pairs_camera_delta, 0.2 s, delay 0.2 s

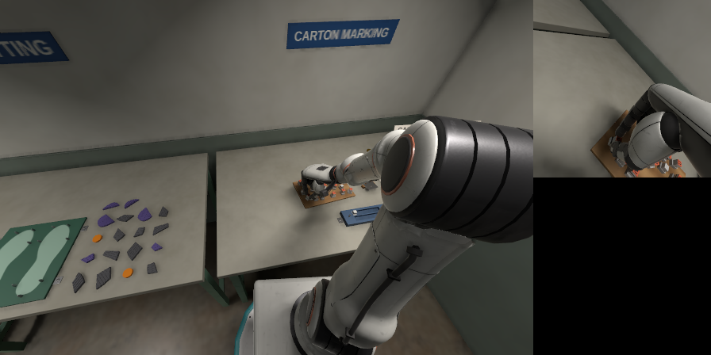R 188 73 835, -1 67 75, -55 -63 55, 0, tips 22 49 176, 23 80 178, 9 62 98, -14 57 88, -30 56 79. Base. Camera 729, 0 -67 -74

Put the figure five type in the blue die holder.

position x=+30 y=-12 z=-36 rotation rx=+0.2 ry=+13.9 rz=+15.1 grip=-1 thumb thumb_x=+1 thumb_y=+9 thumb_z=-2 index index_x=+2 index_y=-10 index_z=-3 middle middle_x=+0 middle_y=+0 middle_z=-6 ring ring_x=+0 ring_y=+1 ring_z=-6 little little_x=+0 little_y=+1 little_z=-4
